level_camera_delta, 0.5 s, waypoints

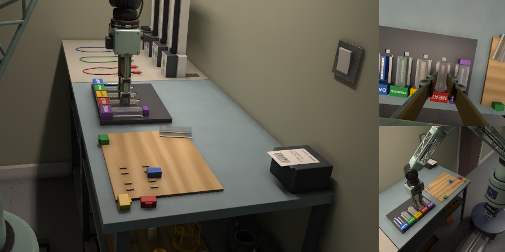R -177 520 1340, 1 100 0, 28 0 -96, 30. Base. Camera 1438, 4 41 91, 100 -9 0

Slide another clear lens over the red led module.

R500499500500500500516
